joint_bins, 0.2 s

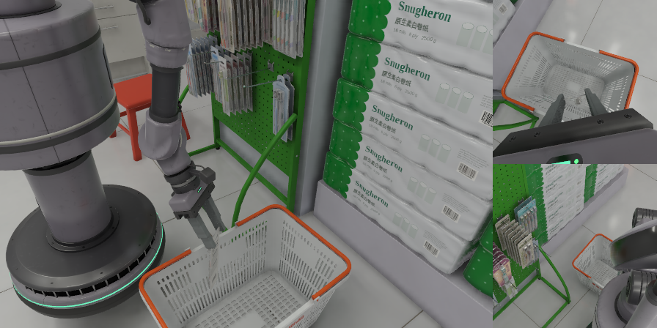R joints 58 95 97 9 -41 7, 248 -344 396, 22 -32 -92, -80 -60 2, 47. Torso joints 20. Camera -5 -866 1023, 44 67 -59, 83 -55 0

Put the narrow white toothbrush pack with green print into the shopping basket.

142 148 98 121 148 129 101 128
